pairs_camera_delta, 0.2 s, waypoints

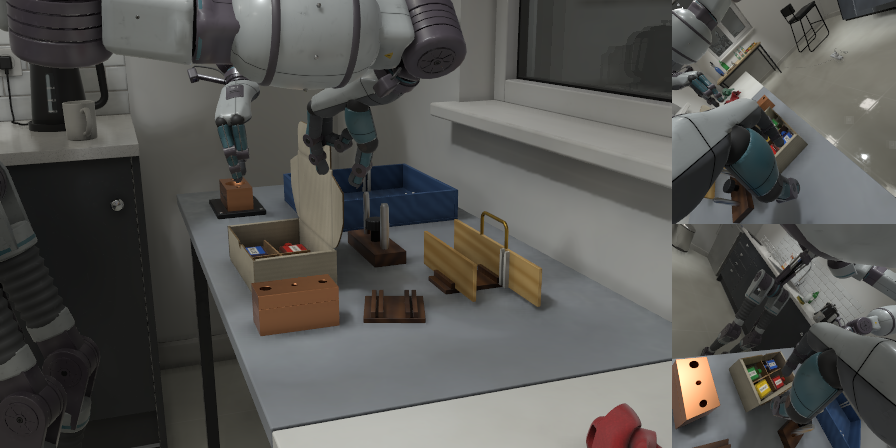R 5 -82 1123, -3 84 54, -81 -33 48, 22, tips 21 28 153, 22 87 155, 8 54 93. L -187 -106 1458, 11 97 22, -4 -21 98, 38, tips 21 -19 154, 21 -100 155, 8 -55 93. Base. Camera 440, -3 -96 -27

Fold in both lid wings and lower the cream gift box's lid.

R: position x=+0 y=-2 z=+2 rotation rx=+0.0 ry=-1.0 rz=-0.3 grip=-1 thumb thumb_x=+0 thumb_y=+0 thumb_z=+0 index index_x=+0 index_y=+0 index_z=+0 | L: position x=+7 y=-5 z=+2 rotation rx=+0.0 ry=+1.0 rz=+0.3 grip=-12 thumb thumb_x=+0 thumb_y=-8 thumb_z=+0 index index_x=+1 index_y=+11 index_z=+0 middle middle_x=+1 middle_y=+0 middle_z=+0 | base forward=+0 left=+1 turn_left=+0.0
